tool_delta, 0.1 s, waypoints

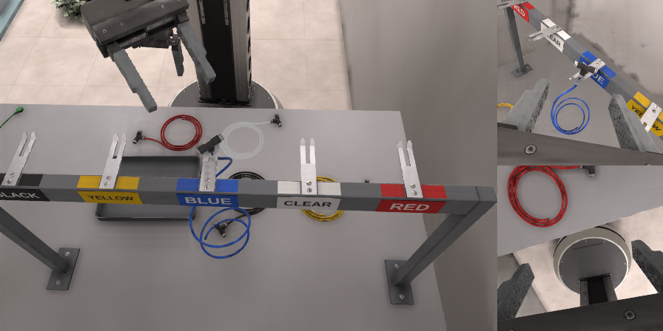R -222 583 637, 0 100 0, -99 0 13, 110. L -92 333 331, 49 51 -71, -82 0 -57, 68. Camera 714, -2 84 55, 100 3 0

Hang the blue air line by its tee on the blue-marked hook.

R500500500 L497494472501499499500
